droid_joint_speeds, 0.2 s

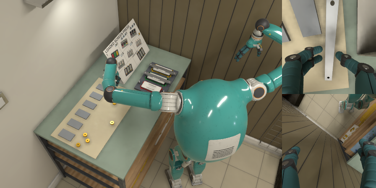R joints -20 109 65 122 -55 106 137, 267 -350 1153, 0 0 -100, 0 100 0, 126, tips 0 -75 146, 12 74 147, -12 74 147. L joints 53 74 -46 78 -97 83 -41, 481 473 842, -2 -1 -100, 58 -82 -1, 28, tips 0 23 145, 12 -22 147, -12 -22 147. Torso joints 472. Base. Camera -711 571 2262, 60 -15 -79, -23 -97 0

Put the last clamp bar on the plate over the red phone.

[0.00, -0.01, 0.00, 0.00, 0.00, 0.01, 0.00, 0.00, 0.000, 0.000, 0.000, 0.000, 0.000, 0.000, 0.000, 0.000, 0.000, -0.06, -0.08, -0.04, -0.06, -0.06, -0.11, -0.01, 0.78, 0.000, 0.000, 0.000, 0.000, 0.000, 0.000, 0.000, 0.000, 0.000, 0.000, 0.000, 0.000, 0.00]
